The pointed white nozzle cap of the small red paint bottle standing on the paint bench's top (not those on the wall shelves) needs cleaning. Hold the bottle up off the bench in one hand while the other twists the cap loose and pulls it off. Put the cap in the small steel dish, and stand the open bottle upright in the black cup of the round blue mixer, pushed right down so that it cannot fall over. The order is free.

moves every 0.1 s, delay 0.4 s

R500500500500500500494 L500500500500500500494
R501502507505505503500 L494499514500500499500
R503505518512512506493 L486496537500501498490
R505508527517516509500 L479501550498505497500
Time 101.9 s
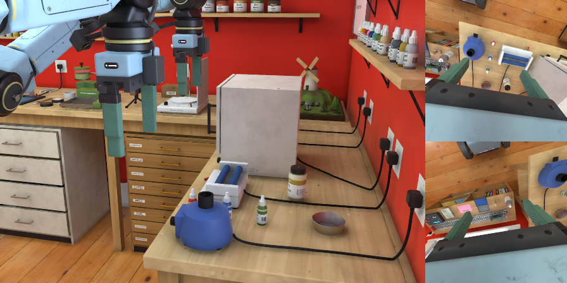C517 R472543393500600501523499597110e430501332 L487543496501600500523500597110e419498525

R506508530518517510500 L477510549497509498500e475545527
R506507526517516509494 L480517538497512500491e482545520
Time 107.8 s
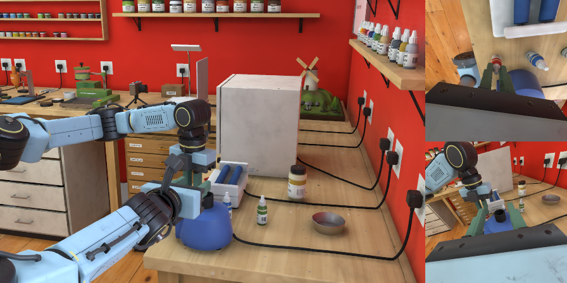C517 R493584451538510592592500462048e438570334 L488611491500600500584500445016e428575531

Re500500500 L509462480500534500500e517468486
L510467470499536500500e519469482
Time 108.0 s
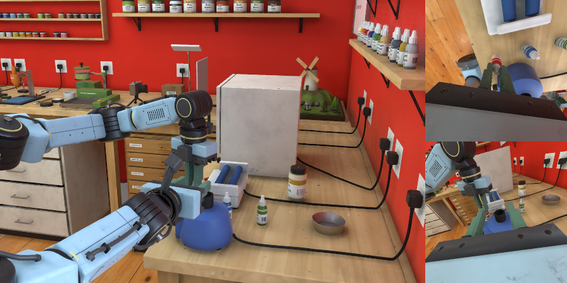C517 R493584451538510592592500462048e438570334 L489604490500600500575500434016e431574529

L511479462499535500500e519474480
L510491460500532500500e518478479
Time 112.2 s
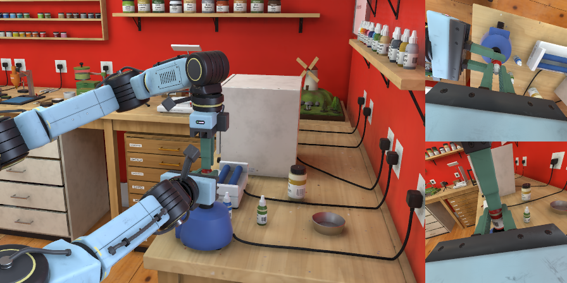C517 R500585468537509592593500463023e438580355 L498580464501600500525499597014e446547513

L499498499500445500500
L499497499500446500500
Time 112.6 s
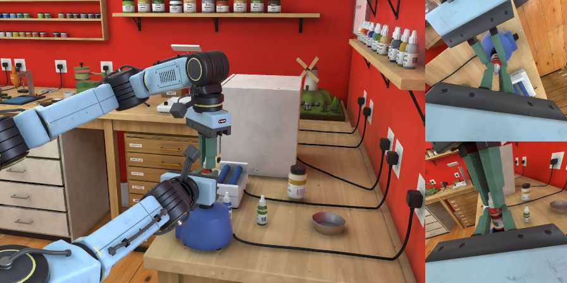C517 R500585467537509592593500463023e438580354 L498580464501600501438500578014e446546513

L499497499500477500500
L499497498500491500500
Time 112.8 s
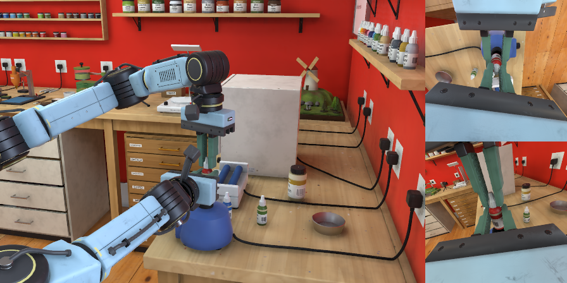C517 R500585467537509592593500463023e438580354 L498580464501600501412500547014e445545513

hold
hold
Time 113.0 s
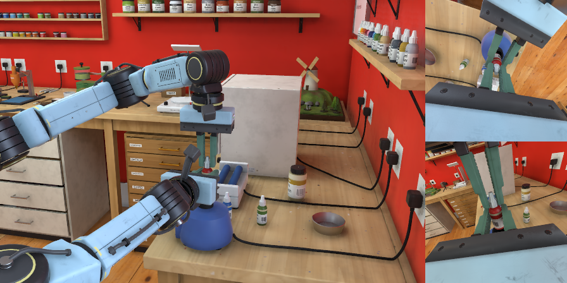C517 R500585467537509592593500462023e438580355 L498580465500600501401500512014e445545513

L500495499
L500489499
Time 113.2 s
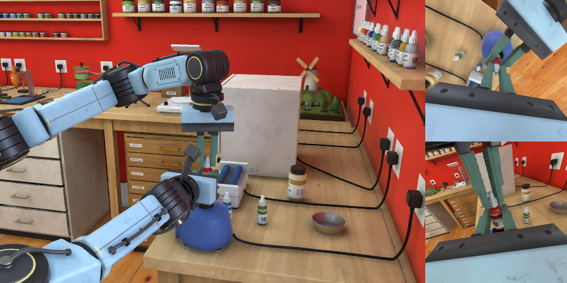C517 R500585467537509592593500462023e438580355 L498580465500600500400500495014e445544513

R500501500 L502480500
R500501500 L508476503499498498500
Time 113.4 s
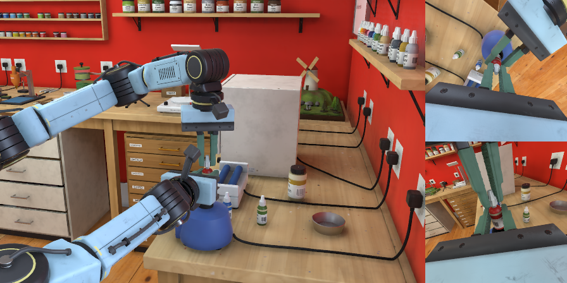C517 R500585467537510592593500462023e438580355 L498579464500600501400500491014e445543513

R500502500498500501500 L525484509498490494500
R499503501497500501500 L542497514496482489500
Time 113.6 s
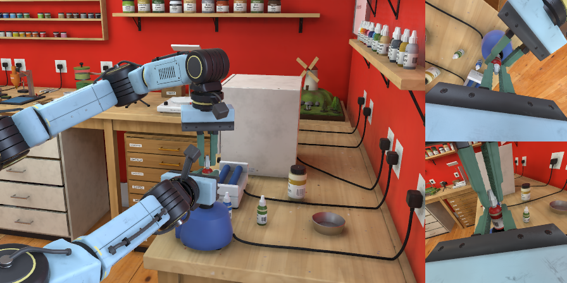C517 R500585467537510592593500462023e438580355 L498579464500600501400500491014e445543513

R499503502495500502500 L553508518494477487500
R499502501493500503500 L558514520493475485500e505507497
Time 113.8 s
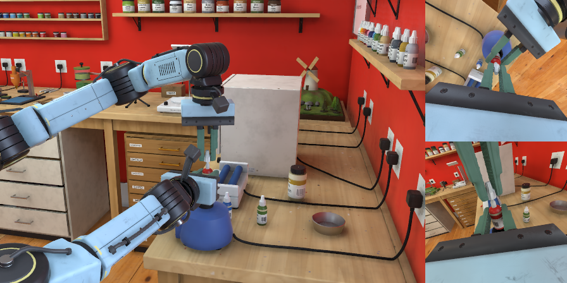C517 R500586468537510592593500462023e438580355 L498575464500600500400500491014e445542512

R499502501493500503500 L559517520492475484500e506508496
R499503501493500503500 L559519519490475484500
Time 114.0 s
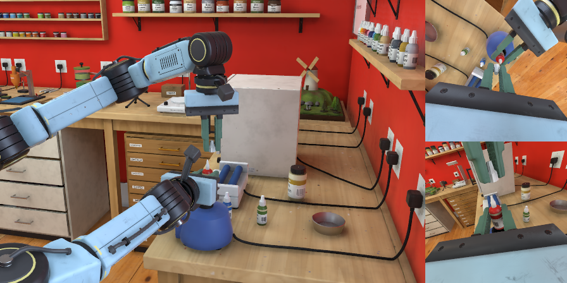C517 R500586467537511592593500462023e438579355 L502571466504600499401504485014e446541511

R500504501493500503500 L557525516488476485500
R501503501493500502500 L554531513487476486500
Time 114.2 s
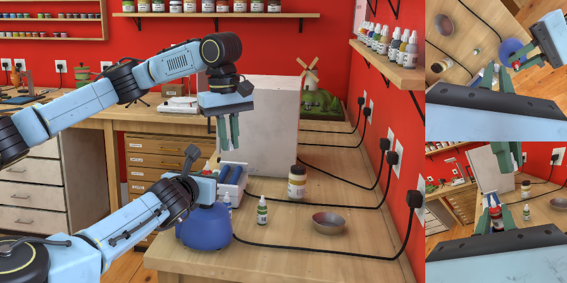C517 R500587468537514592593500462023e438576355 L514572469513599496406511468014e447542510

R501504501495500501500 L550537508485476486500
R500504501 L544539504485478486500
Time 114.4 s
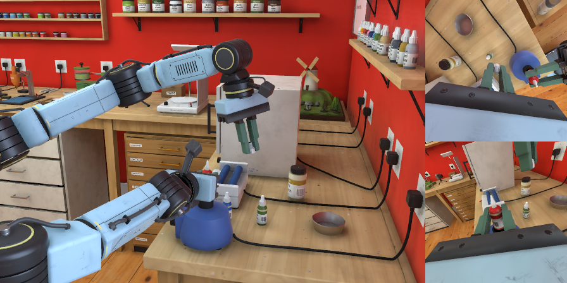C517 R499587468537520591593500462023e439571356 L526575473525597493415518450014e449543508

R500503500 L529529502489485490500
R500501500 L514516500494492495500
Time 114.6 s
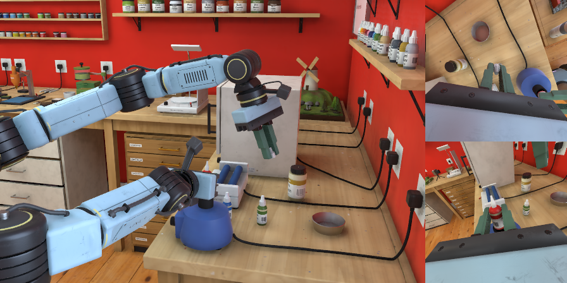C517 R499588468536525590593500462023e439567357 L538580476536593490427521434014e451547507

R500500500 L507511495496497497500e500495498
L506511493496498498500e500481494
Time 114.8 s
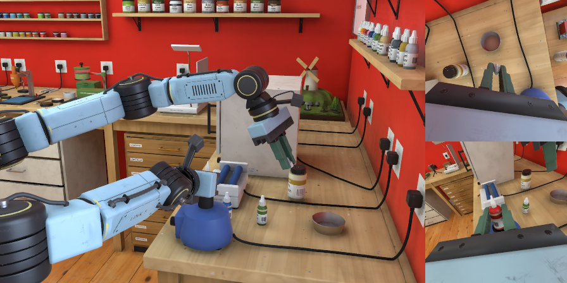C517 R500588469536529589593500462023e439565358 L547585478544589488438520424014e453552505

L507509500496496497500e500474492
R501500501 L507508503497495497500e501480491
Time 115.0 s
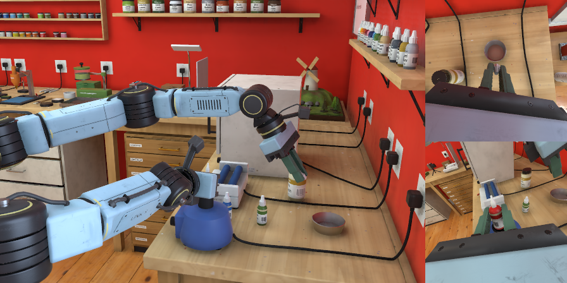C517 R500589469536530588593499462023e439565358 L555593479553584486452516414014e454556505

L507508503497495497500e502488491
R500501501 L507509501496496498500e503495492
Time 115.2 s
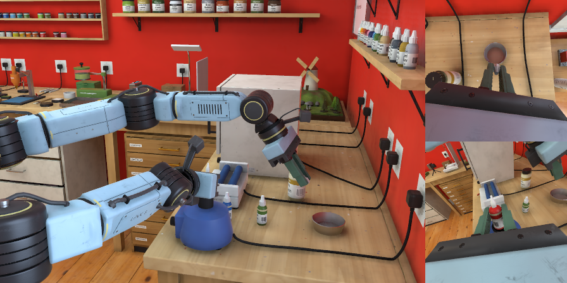C517 R500589469536530588593499462023e438565358 L558596478556582485456513411014e455556504

R500501502 L507509501496496498500e503498493
L508512500496496497500e504501493
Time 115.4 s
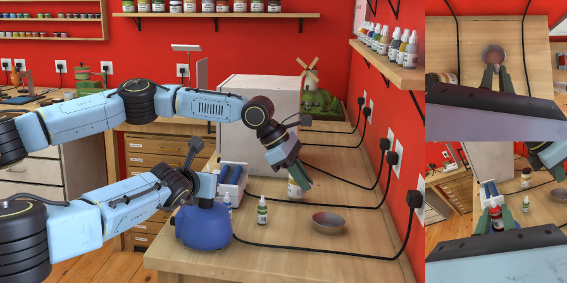C517 R500589469536530588593499462023e438565359 L559599477558580483459511409014e455551502

R500503502 L513522497494494496500e508510489
R500504501501500500500 L517530496493493496500e511520486
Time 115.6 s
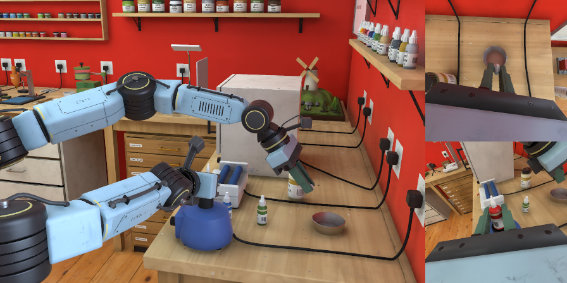C517 R500589469536530588593499462023e438565359 L560600477560579484462510408014e455548500

R500505500504500499500 L515529496495495497500e510525489
R500503500506500498500 L511521498
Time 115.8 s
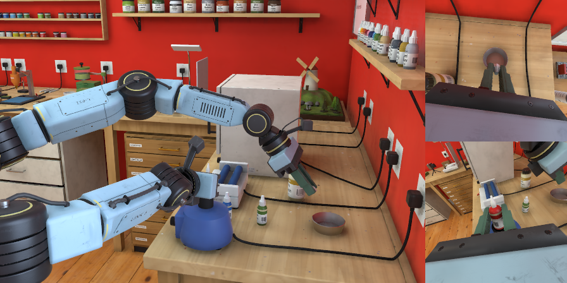C517 R500589469536530588593499462023e438565359 L562602478562577483466507406014e456547499

R500503500 L506511500
L502504500
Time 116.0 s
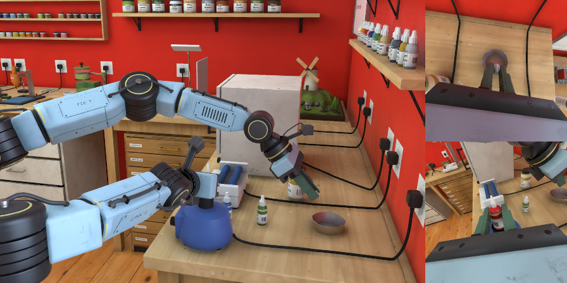C517 R500589469536530588593499462023e438565359 L565606477565574483470504405014e458549496

hold
hold
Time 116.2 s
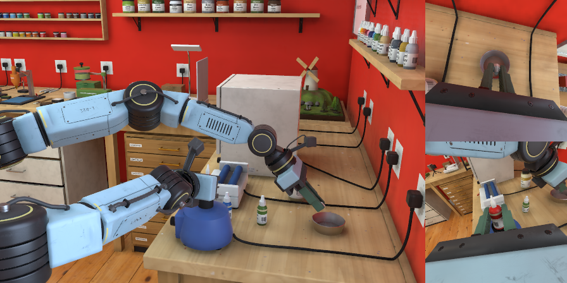C517 R500590468536527589593500462023e439567358 L568613476567572482474500403014e460555494

R499501500506500498500 L503505500
R498502498511500496500 L505509500
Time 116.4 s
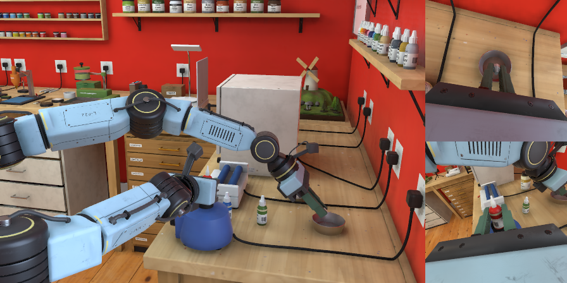C517 R500591468537524590593500462023e439570357 L570616476567572482474500403014e461558492

R498505498510500496500 L506511499
R500506499506500497500 L505509498
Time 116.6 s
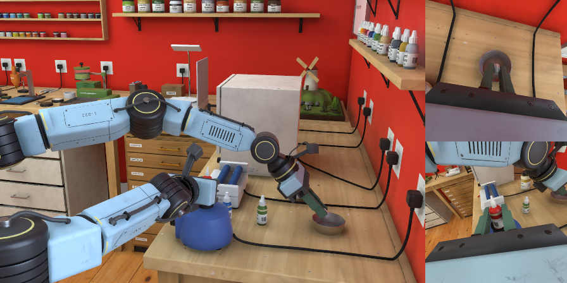C517 R500591468537524590593500462023e439570357 L570616476567572482474500403014e461558492

R500507499503500498500 L504508499
R500507500 L504508499
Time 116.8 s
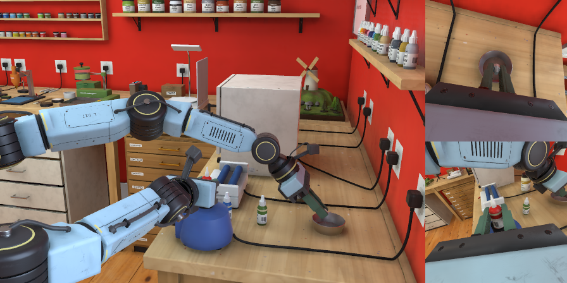C517 R499591468537519591593500462023e439573356 L570617476567572482474500403014e461559492

R500505500 L503507499
R500503500 L502505500
